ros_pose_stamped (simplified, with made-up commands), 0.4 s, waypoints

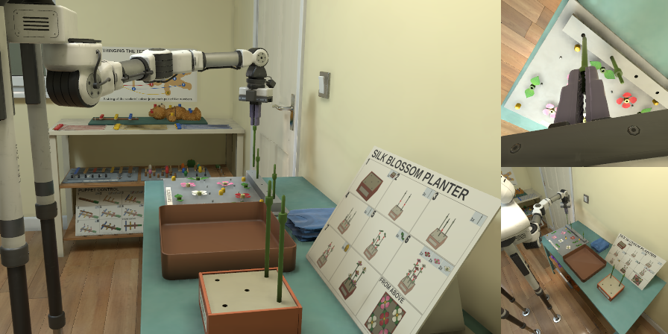R 774 429 223, 0 0 -100, 77 -63 0, 5. Base. Camera 434 -1248 466, 19 95 -23, 98 -19 2
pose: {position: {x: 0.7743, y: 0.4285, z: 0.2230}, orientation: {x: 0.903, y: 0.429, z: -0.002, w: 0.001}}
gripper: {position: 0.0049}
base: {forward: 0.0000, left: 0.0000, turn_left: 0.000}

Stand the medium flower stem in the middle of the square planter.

pose: {position: {x: 0.7146, y: 0.2977, z: 0.2407}, orientation: {x: 0.930, y: 0.367, z: -0.006, w: 0.001}}
gripper: {position: 0.0000}
base: {forward: -0.0001, left: 0.0000, turn_left: 0.000}
